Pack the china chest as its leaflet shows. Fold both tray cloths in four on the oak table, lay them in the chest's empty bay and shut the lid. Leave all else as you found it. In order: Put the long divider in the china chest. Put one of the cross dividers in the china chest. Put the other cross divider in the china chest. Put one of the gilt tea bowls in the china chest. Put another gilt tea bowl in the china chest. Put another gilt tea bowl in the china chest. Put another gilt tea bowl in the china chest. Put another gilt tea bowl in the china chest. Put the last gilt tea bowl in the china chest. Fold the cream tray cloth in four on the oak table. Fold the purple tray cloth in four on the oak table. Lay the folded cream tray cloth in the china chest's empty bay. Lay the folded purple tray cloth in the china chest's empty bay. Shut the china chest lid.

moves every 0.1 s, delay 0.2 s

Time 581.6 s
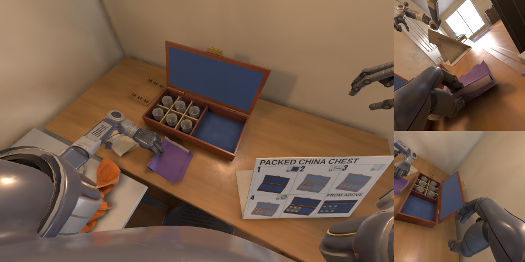C560 R606571314482597518430474567042t515518625i524575625m506575625r490540566l479539560e619592254 L457668318542589481419546536000t517457623i524443625m507444625r490457556l478458551e401608272 E509559

Lt504465479i496520491
Lt503474487i497515494m500513493r500501502l500501501
L499499500t500493497i498504498m501503498r500502506l501502505
L498499500t499508501i500498500m501496501r500501506l501501506
L498498500t498510502i500497500m499495501r500502508l500501504
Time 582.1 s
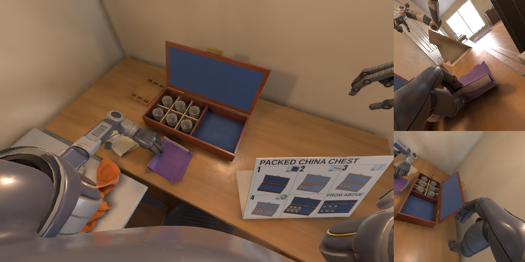C560 R606571314482597518430474567042t515518625i524575625m506575625r490540566l479539560e619592254 L457668318543588481419547536000t517457623i524443625m506444624r490458557l478459551e402608272 E509559

Lt498514502i500493501m500492501r500501505
L498499499t499508501i500495500m500495500l500500502
L498499499t500506500i500494500m500495500r500500502
L498498500t500502500i500497500
L498498500t500504500i500495500m500495500l500500501
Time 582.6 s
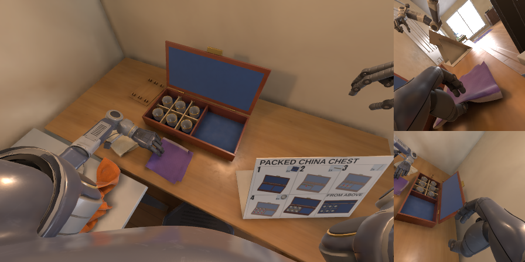C560 R606571314482597518430474567042t515518625i524575625m506575625r490540566l479539560e619592254 L456667318543588481420547536019t515470625i523437625m506437625r490460565l478460557e401608272 E509559

L498498500
L498498500t500506500i500495500m500495500
L498498500t500503500i500497500m500497500l501501501
L498497500t500506500i500495500m500495500
L498496500t500503500i500497500m500497500e496495504
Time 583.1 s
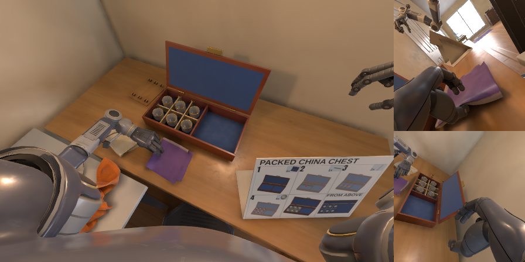C560 R606571314482597518430474567042t515518625i524575625m506575625r490540566l479539560e619592254 L455667319543588481419547536030t515476624i523431625m506431625r490460566l478460558e401608272 E509559

L496494501500500501500t500506500i500494500m500494500e495494504
L494492502t500503500i500497500m500497500
L492489502501500501500t500506500i500494500m500494500
L491486503501500502500t500503500i500497500m500497500
L492482503501500503500t501506500i500495500m500495500
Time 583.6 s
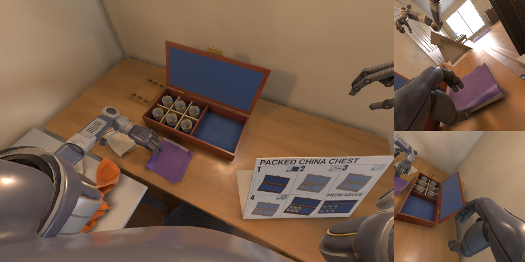C560 R606571314482597518430474567042t515518625i524575625m506575625r490540566l479539560e620592254 L453663320542589481419546536043t515482624i524424625m506424625r490460567l479461559e399605273 E509559

L492480502502500504500t501503500
L493479502503500505500t500505500i500496500m500496500
L493478502503500506500t500503500i500497500e490487500
L494478502502500505500t500504500i500496500m500496500e490485501
L495480501502500504500t500503500
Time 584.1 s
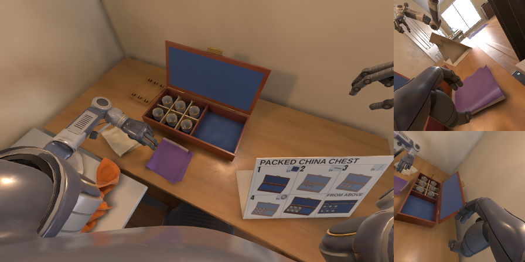C560 R606571314482597518430474567042t515518625i524575625m506575625r490540566l479539560e620592254 L448653322535592485416538538055t515488625i524418625m506418625r490460567l479461559e395601271 E509559

L496485501502500504500
L497490500i500499500
L498495500500500501500t500501500
hold
hold
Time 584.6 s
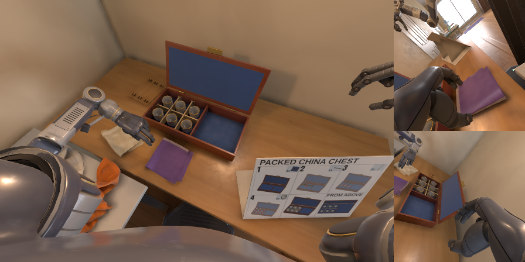C560 R606571314482597518430474567042t515518625i524575625m506575625r490540566l479539560e620592254 L446645323528595487413531539062t515491625i524415625m506415625r490460567l479461559e391595271 E509559

L498500499500498500500
L494500500500496500500
L490499501500493501500t500499500i500501500
L486500502500489501500t500500499
L482500502500487502500t500494500i500503500m500503500r500500499
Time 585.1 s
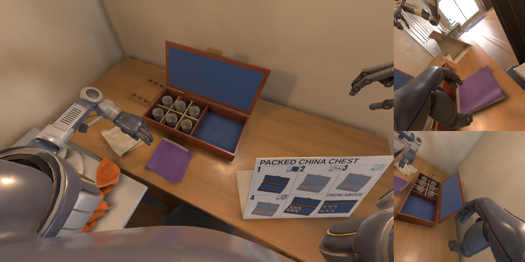C560 R606571314482597518430474567042t515518625i524575625m506575625r490540566l479539560e619592254 L444645323528595488411531535062t515492625i524415625m506415625r490460567l479461559e390595270 E509559

L480500502500485502500t500498500i500502500e494498481
L479500503500484502500t500492500i500504500m500504500
L479501503500484502500t500499500i500501500m500502500
L479500503500484502500t500496500i500502500m500502500
L479500502500484502500t500501500m500501500
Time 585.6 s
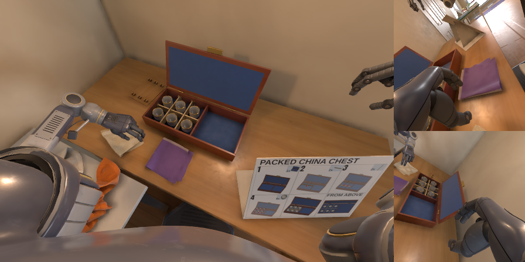C560 R607571314482597518430474567042t515518625i524575625m506575625r490540566l479539560e620592254 L434645326527596496404527509053t515486624i524418625m506418625r490460566l479461559e388595260 E509559

L480500502500485503500t500501500
L480500503500485503500t500501500e499498484
L479500504501484502500i500501500m500501500e499498484
L479501503501484502500i500501500
L480501503500484502500t500494500i500503500m500503500
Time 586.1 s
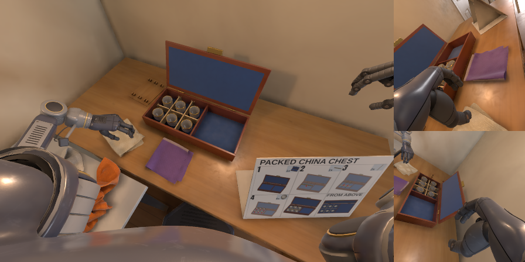C560 R607571314482597518430474567042t515518625i524575625m506575625r490540566l479539560e620592254 L422646328523597503405523480052t515486624i524419625m506419625r490460566l479461559e388596250 E509559

L480501503500484502500t500498500m500502500
L479504502500485502500t500493499i500504499m500504499
L478507502500486502500t500501500i500501500m500501500e502500489
L477512502499486502500
L477516501499486502500m500499500
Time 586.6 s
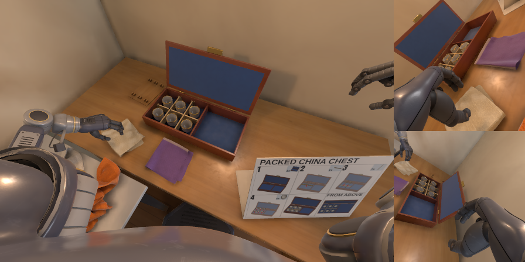C560 R607571314482597518430474567042t515518625i524575625m506575625r490540566l479539560e620592254 L410647330518598509414520452044t515482624i523423625m506423625r490460566l479461559e389597242 E509559

L479518500499488502500i500499500m500499500
L482516499499491502500
L487511499500493501500
L492507500500495501500
L496503500
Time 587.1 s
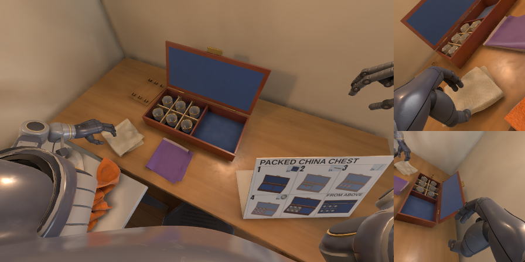C560 R607571314482597518430474567042t515518625i524575625m506575625r490540566l479539560e620592254 L399656331512599510427516434047t515484624i524422625m506422625r490460566l479461559e391600238 E509559

hold
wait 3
L500503499t500499500i500501500m500501500
L501507500t500497500i500504500m500503500
L501512501499500501500t501492499e500501504
L501517501t500497500m500503500e500502506
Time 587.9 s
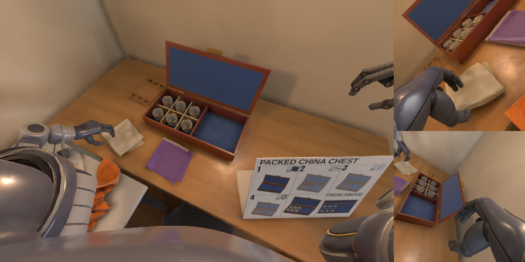C560 R607571314482597518430474567042t515518625i524575625m506575625r490540566l479539560e620592254 L397658331511599511429516432047t515484624i524422625m506422625r490460566l479461559e392601238 E509559

L501518501499500501500t500493499i500503499m500503499
L501516501t501486497i499508499m500508498r500500497l500500497
L501513500t500498500i500501500m500501500r500499500l500500501
L500509499t500493499i500504500m500504500r500499498l500500499
L500507499t499509502i501497501m500497502r500500502l500500502
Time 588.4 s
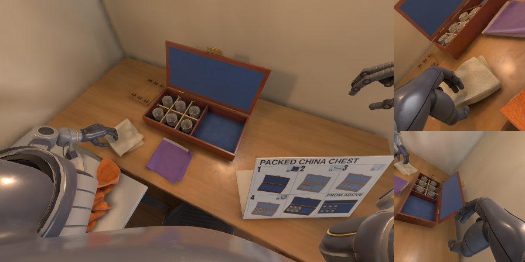C560 R607571314482597518430474567042t515518625i524575625m506575625r490540566l479539560e620592254 L397667332510599509429513431032t515475623i523428625m506428624r490460565l479461559e393603241 E509559

L500506499m500498501
L500504499
L500502499m500499500
L500501499i500499500
hold
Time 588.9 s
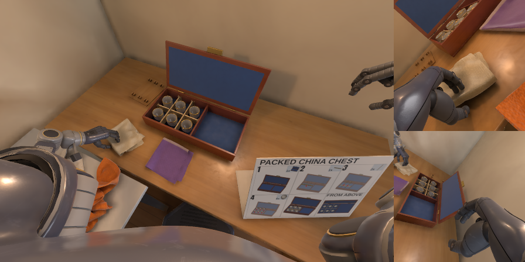C560 R607571314482597518430474567042t515518625i524575625m506575625r490540566l479539560e620592254 L397671332510599509429513431035t515478624i524428625m506427625r490460566l478461560e394604242 E509559

hold
L500501500t500497500i500502500m500502500
L501501501501500499500t501490498i499505499m500505498r500500498l501500498
L502501501502500498500t501480495i499510498m500509497r500500497l501500497
L503501501t502479494i499511498m500510497
L502499501502500499500t502478492i499513497m499511497r500500497l501500497
L502499501502500498500t502483493i499511497m499510497r500500497
L502499501t501487495i499510497m499509497l501500498
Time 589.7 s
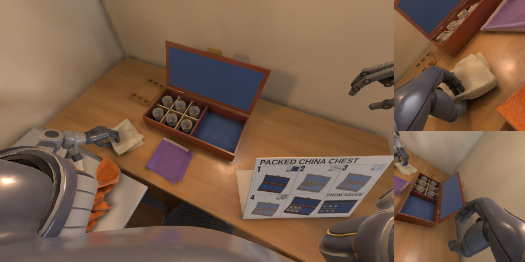C560 R607571314482597518430474567042t515518625i524575625m506575625r490540566l479539560e620592254 L398671333511599511429516432012t516462621i523435624m506435623r490460564l479461557e395605242 E509559

L502499501501500499500t501488496r500500497l500500498
L502499501502500498500t501488495i499510497m500508498l500500498
Lt501487494i499511496m500509497r500499497l500500498
L501499501501500499500t501486494i498513496m500510496l500499498
L502499501502500499500m500510496r500499498
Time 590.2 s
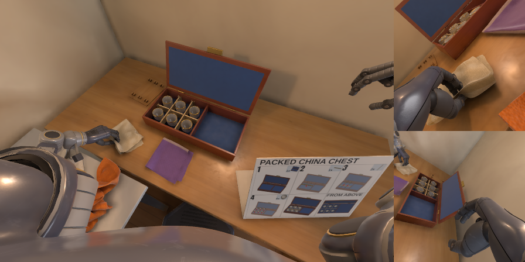C560 R607571314482597518430474567042t515518625i524575625m506575625r490540566l479539560e620592254 L399671334515598514429520432000t517454619i523440624m505441622r490460560l479461554e396607242 E509559

Lt501485493i498513496m500510496r500499498
L501499500t501484493i499514496m500511496l500499499
Li499514495r499499499
L500499499t501483492i498514495m499511495r499499499l500499499
Lt501481491i497515494m499512494r499498499
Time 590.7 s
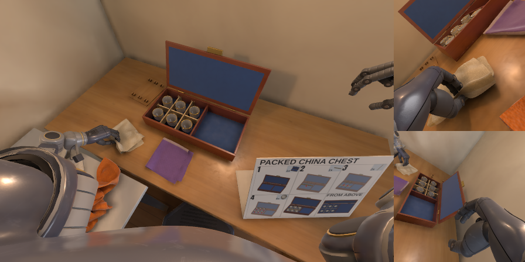C560 R607571314482597518430474567042t515518625i524575625m506575625r490540566l479539560e620592254 L400671335516598516430522432000t517455620i523440625m506442624r490459557l479459552e397607242 E509559

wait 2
L500498500
L501497500499500500500
L502495501499500501500
L502493502499500502500e494493501
L503489502498500502500
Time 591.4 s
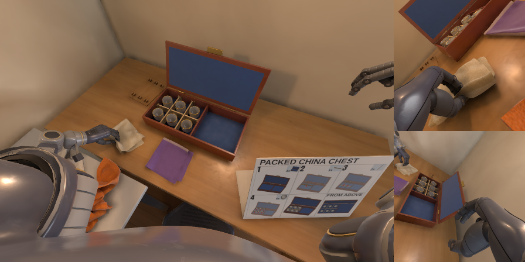C560 R607571314482597518430474567042t515518625i524575625m506575625r490540566l479539560e620592254 L400670335516598515430522432000t517454620i523440625m507443624r490457556l478458551e396607243 E509559

L504486503498501502500
L506483504498501502500
L507480505497501503500
L508478506497501503500
L508477506498501503500
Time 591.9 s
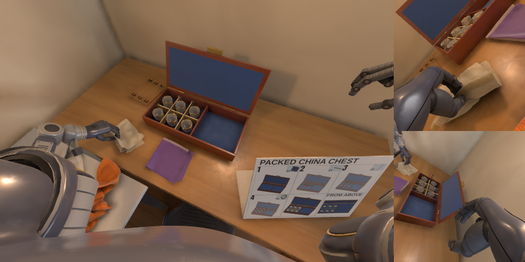C560 R607571314482597518430474567042t515518625i524575625m506575625r490540566l479539560e620592254 L402664337512599511428517432000t517454620i523440625m507443624r489457556l478458551e393603243 E509559

L508476506498501503500e489484506
L509475506498501503500e488483508
L509475505498501502500e490484509
L509476504498502502500
L509476503498503502500
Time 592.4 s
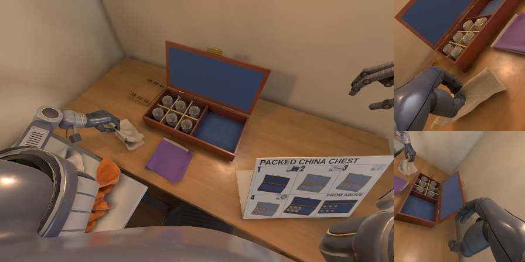C560 R607571314482597518430474567042t515518625i524575625m506575625r490540566l479539560e620592254 L407651340506600506426509433000t517454620i523440625m507443624r489457556l478458551e387595246 E509559

L509476501498503501500
L510476500499504501500
L510476500499504501500
L510476499499504501500e494484509
L510476499499505501500
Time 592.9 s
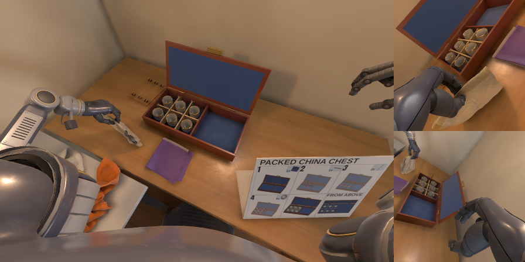C560 R607571314482597518430474567042t515518625i524575625m506575625r490540566l479539560e620592254 L412638342503600502422504437000t517454620i523440625m507442624r489457556l478458551e383588250 E509559

L509478499499504501500
L507482499499503501500
L505487500500502501500
L503492500500502500500
L501496499
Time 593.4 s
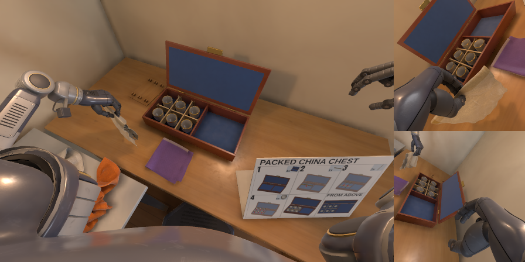C560 R607571314482597518430474567042t515518625i524575625m506575625r490540566l479539560e620592254 L417626342501600500418501443000t517454620i523440625m507442624r490457556l478458551e381580254 E509559

hold
hold
hold
hold
hold
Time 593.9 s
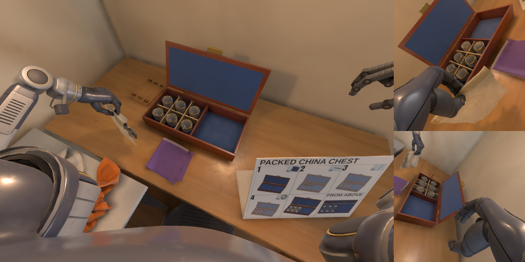C560 R607571314482597518430474567042t515518625i524575625m506575625r490540566l479539560e620592254 L417624342501600500417500445000t517454620i523440625m507442624r489457556l478458551e381579255 E509559

hold
hold
hold
hold
hold
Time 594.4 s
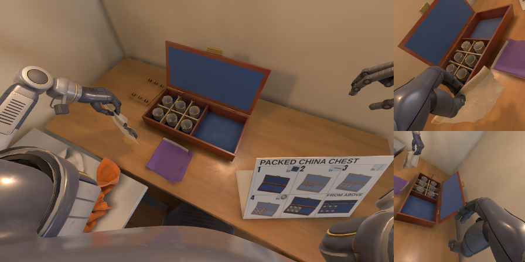C560 R607571314482597518430474567042t515518625i524575625m506575625r490540566l479539560e620592254 L417624342501600500417500445000t517454620i523440625m507442624r490457556l478458551e381580255 E509559

hold
hold
hold
hold
hold
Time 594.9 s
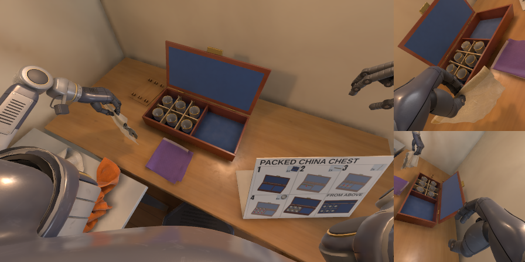C560 R607571314482597518430474567042t515518625i524575625m506575625r490540566l479539560e620592254 L417624342501600500417500445000t517454620i523440625m507442624r489457556l478458551e381580255 E509559

hold
hold
L503498498500501501500
L506497498500502501500
L510496498500503500500
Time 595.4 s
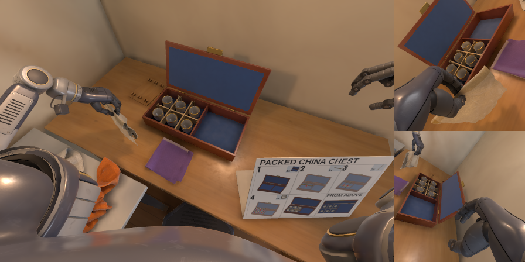C560 R607571314482597518430474567042t515518625i524575625m506575625r490540566l479539560e620592254 L417624342501600500417500445000t517454620i523440625m507442624r489457556l478458551e381580255 E509559

L514495498500505500500e499495507
L519493498500507500500
L522492497500508500500
L526491497500509500500
L528490496500510499500
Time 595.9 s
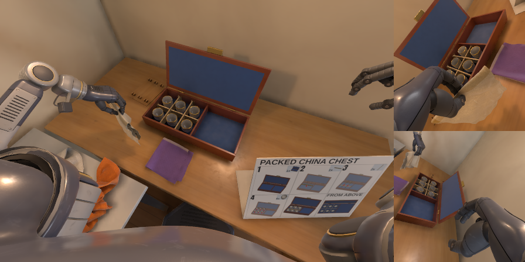C560 R607571314482597518430474567042t515518625i524575625m506575625r490540566l479539560e620592254 L424621342500600500413500451000t517454620i523440625m507442624r489457556l478458551e380578258 E509559

L530489496500510499500e502494518
L529489497500510500500e502492519
L529490497500510500500e503494520
L529490496500510500500e504495520
L529491496500510500500e506495522
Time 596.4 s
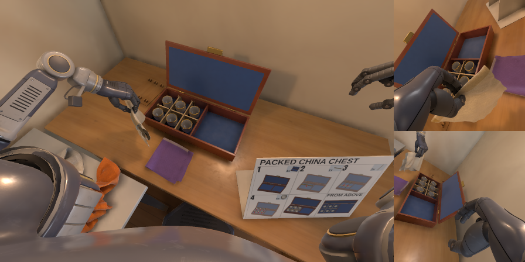C560 R607571314482597518430474567042t515518625i524575625m506575625r490540566l479539560e620592254 L440616340500600500405500469000t517454620i523440625m507442624r489457556l478458551e381575267 E509559

L530492497500510499500e508496524
L530493498500509499500e508497523
L529494499501509500500e510497524
L530496499501509500500e511497524
L531498498500508500500e513498525
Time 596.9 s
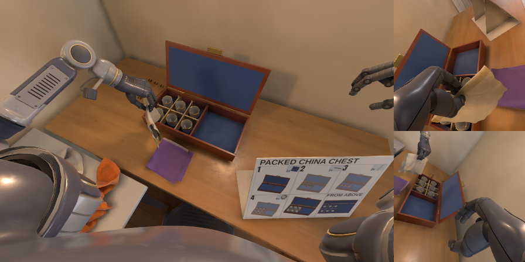C560 R606571314482597518430474567042t515518625i524575625m506575625r490540566l479539560e620592254 L456611339500600499401500487000t517454620i523441625m507442624r489457556l478458551e384572279 E509559

L530498499500508499500e514497525
L530498499500508499500e516498525
L530498499500508500500
L530498499500508500500
L530498499501508500500
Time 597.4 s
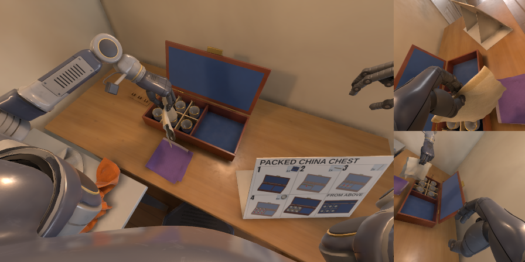C560 R606571314482597518430474567042t515518625i524575625m506575625r490540566l479539560e620592253 L473610339500600500400500504000t517454620i523441625m507442624r489457556l478458551e391571292 E509559

L531498499501507500500e522496524
L531498499500507499500e523496523
L530499499500508499500e523497521
L530499499500508500500
L530498499500508500500
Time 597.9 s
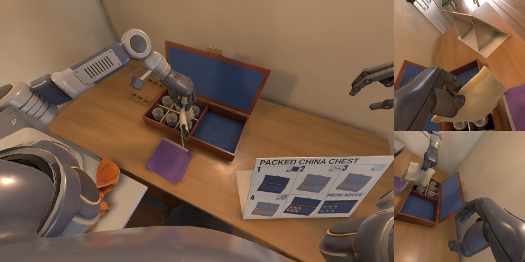C560 R606571314482597518430474567042t515518625i524575625m506575625r490540566l479539560e619592253 L491609339500600500402500519000t517454620i523441625m507442624r490457556l478458551e403570305 E509559

L530498499501508499500
L530498499501508499500
L529498499500508500500e529494516
L528499499500507500500
L527500500501507500500
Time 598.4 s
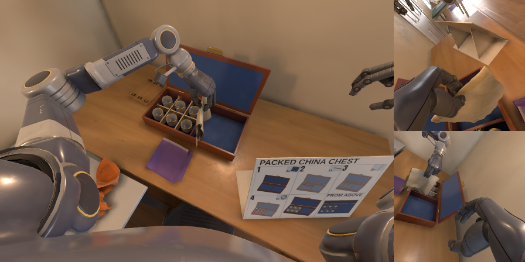C560 R606571314482597518430474567042t515518625i524575625m506575625r490540566l479539560e619592253 L508609339500600500406500534000t517454620i523441625m507442624r489457556l478458551e417569315 E509559

L526500500500507500500
L524501501500506499500
L523502501500506499500
L522503501500506500500e528498506
L520503502501505500500e526496505
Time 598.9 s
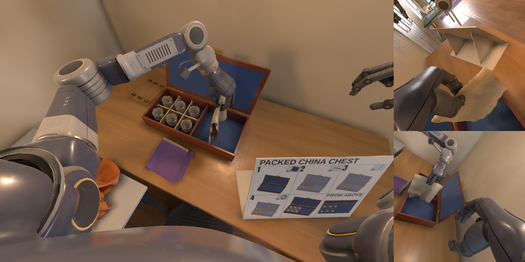C560 R606571314482597518430474567042t515518625i524575625m506575625r490540566l479539560e619592253 L523609340500600500411500546000t517455620i523441625m507442624r489457556l478458551e433568322 E509559

L520503502501505500500e526499503
L520503502500505500500e527499502
L518503502500504499500
L516502502501504499500
L513501501501503500500
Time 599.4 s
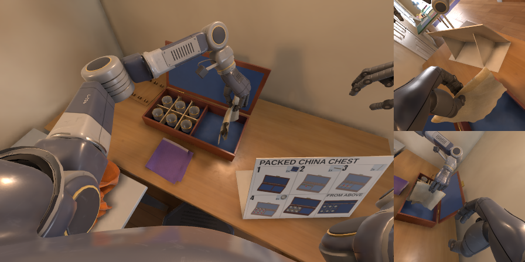C560 R606571314482597518430474567042t515518625i524575625m506575625r490540566l479539560e619592253 L536611341500600500417500555000t517455620i523441625m507442624r489457556l478458551e448567324 E509559

L510501500500503500500
L506501500
L503500500500501500500
L501499500
L500499499
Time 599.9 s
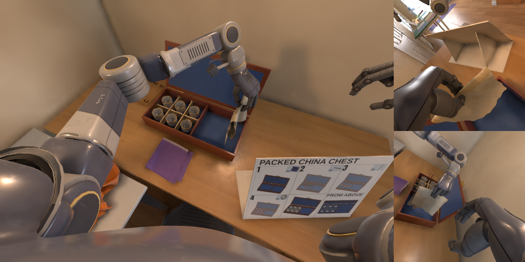C560 R606571314482597518430474567042t515518625i524575625m506575625r490540566l479539560e619592253 L543613343500600500420500560000t517455620i523441625m507442624r489457556l478458551e457567324 E509559

hold
hold
hold
hold
L497499499
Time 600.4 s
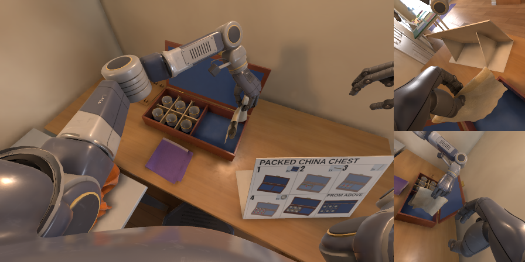C560 R606571314482597518430474567042t515518625i524575625m506575625r490540566l479539560e619592253 L544612343500600500420500560000t517455620i523441625m507442624r489457556l478458551e459567324 E509559

hold
hold
hold
hold
hold
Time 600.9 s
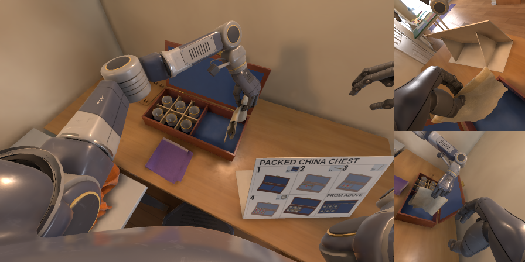C560 R606571314481597518430474567042t515518625i524575625m506575625r490540566l479539560e619592253 L543612343500600500420500560000t517455620i523441625m507442624r489457556l478458551e458567324 E509559

hold
hold
hold
hold
hold
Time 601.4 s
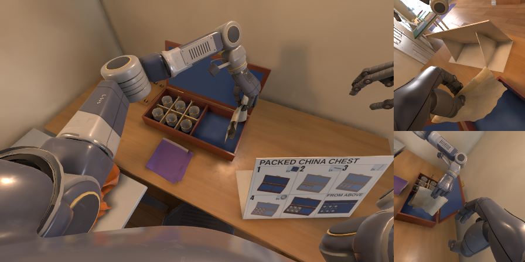C560 R606571314481597518430474567042t515518625i524575625m506575625r490540566l479539560e619592253 L543612343500600500420500560000t517455620i523441625m507442624r489457556l478458551e458567324 E509559

hold
L499502499
L498505499
L498508499
L498511500
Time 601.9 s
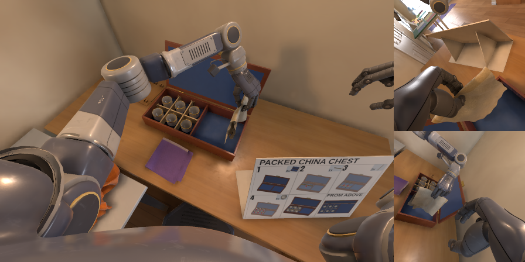C560 R606571314482597518430474567042t515518625i524575625m506575625r490540566l479539560e619592253 L544613343500600500420500560000t517455620i523441625m507442624r489457556l478458551e458567324 E509559

L499514500
L499514499
L500514499e503504499
L501513499
L503512497500500499500
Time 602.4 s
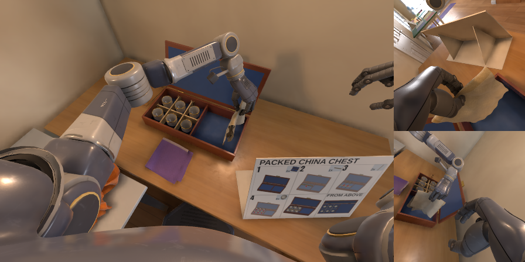C560 R606571314482597518430474567042t515518625i524575625m506575625r490540566l479539560e619592253 L543620343500600500420500560000t517455620i523441625m507442624r489457556l478458551e458570323 E509559

L504512496499500498500
L505512496
L505512496499500499500
L502511498499500499500
L498511499499500498500
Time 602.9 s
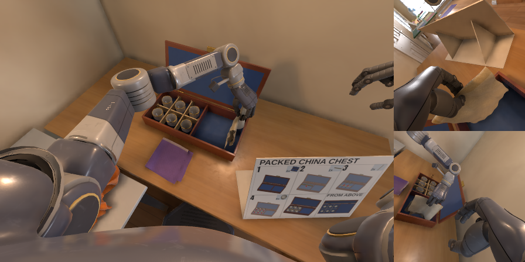C560 R606571314482597518430474567042t515518625i524575625m506575625r490540566l479539560e619592253 L546628342502600499420502561000t517455620i523441625m507442624r489457556l478458551e460574322 E509559

L494510501
L491510503500500499500
L489511504500500499500
L489511503499500499500
L490510502499500499500
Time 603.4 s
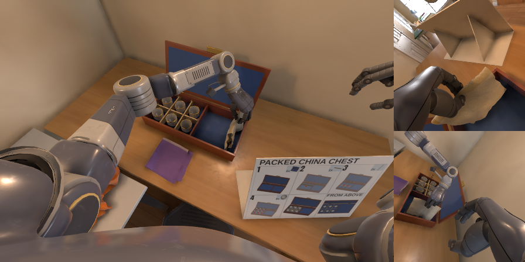C560 R606571314482597518430474567042t515518625i524575625m506575625r490540566l479539560e619592253 L544634343504600497420505560000t517455620i523441625m507442624r489457556l478458551e460578321 E509559

L491509502e498502499
L492506502500500499500e499500501
L495504501
L497502500
hold
